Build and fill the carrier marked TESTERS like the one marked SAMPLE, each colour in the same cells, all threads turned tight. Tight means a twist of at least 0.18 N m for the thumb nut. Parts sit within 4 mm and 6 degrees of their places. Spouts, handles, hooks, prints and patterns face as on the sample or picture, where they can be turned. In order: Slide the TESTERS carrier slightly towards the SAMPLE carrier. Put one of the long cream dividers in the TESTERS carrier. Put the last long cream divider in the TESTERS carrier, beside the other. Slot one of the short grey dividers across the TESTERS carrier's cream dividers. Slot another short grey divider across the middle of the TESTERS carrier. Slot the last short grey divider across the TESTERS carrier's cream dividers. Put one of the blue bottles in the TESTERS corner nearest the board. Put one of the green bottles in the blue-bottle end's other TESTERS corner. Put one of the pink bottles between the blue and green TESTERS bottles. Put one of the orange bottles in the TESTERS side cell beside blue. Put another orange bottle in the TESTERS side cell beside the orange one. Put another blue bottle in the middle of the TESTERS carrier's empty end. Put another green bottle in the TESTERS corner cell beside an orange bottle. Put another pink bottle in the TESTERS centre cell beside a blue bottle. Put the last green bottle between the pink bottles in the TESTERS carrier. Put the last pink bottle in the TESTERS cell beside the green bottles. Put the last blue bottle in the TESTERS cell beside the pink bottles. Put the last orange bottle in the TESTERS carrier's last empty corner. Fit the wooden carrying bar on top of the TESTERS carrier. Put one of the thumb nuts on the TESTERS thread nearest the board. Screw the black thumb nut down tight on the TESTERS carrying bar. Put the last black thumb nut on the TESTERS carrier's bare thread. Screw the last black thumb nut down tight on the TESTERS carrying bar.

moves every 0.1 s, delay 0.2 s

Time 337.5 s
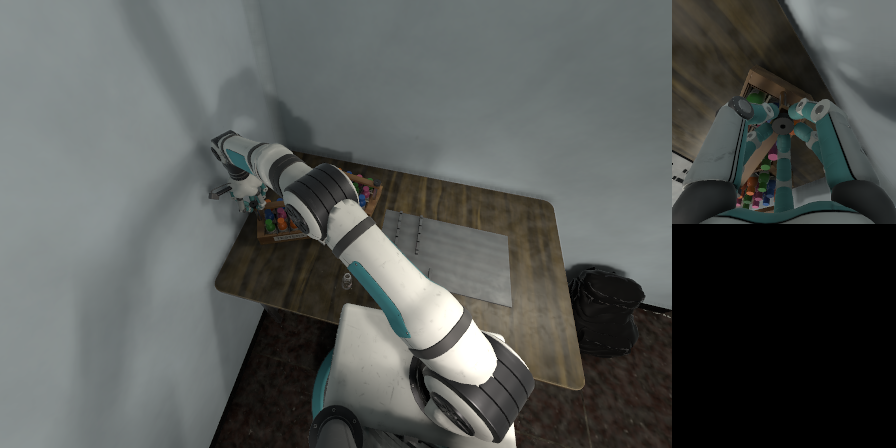C559 R430689386500600500527500596033t500474646i524492647m514519646r486519646l476492647e495590315

R501498498t500501500l501501500
R501498498500496500500i499500500
R501498498500478500500
R501498498500459500500
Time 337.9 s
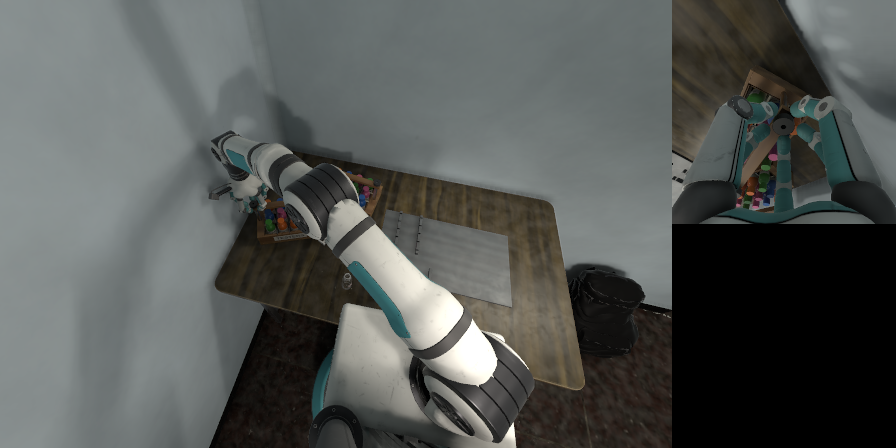C559 R430689386500600500525500597035t500474647i525492647m515520647r485521647l475492647e495590315

R501498498500449500500
R501498499500447500500
R500499499500446500500
R501499499500446500500
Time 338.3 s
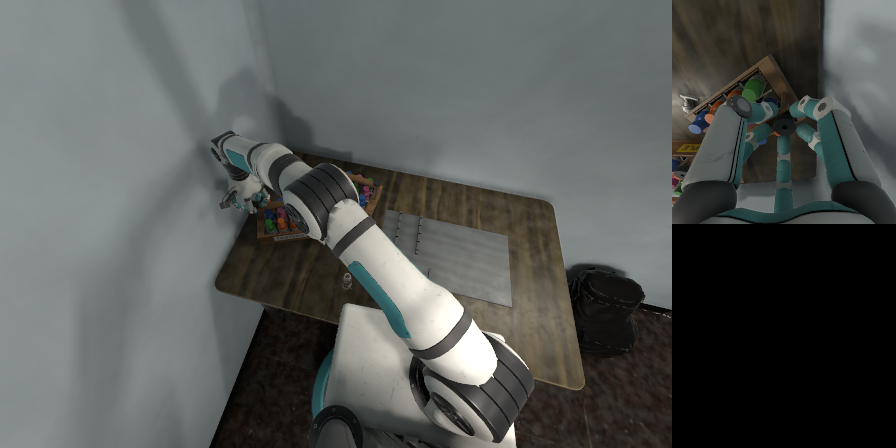C559 R430689386500600500459500591035t500474646i524492647m515520647r485521647l476492647e495589315

R501499498500447500500
R501498498500447500500
R501498499500447500500
R501499499500447500500
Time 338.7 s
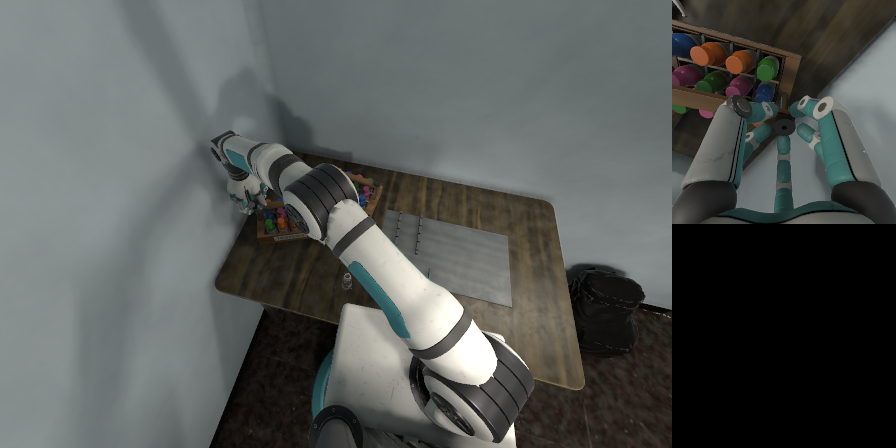C559 R430689386500600500406500535035t500474646i524492647m515520647r485521647l476492647e495590315

R501499499500446500500
R501499498500446500500
R501499498500447500500
R501499498500447500500
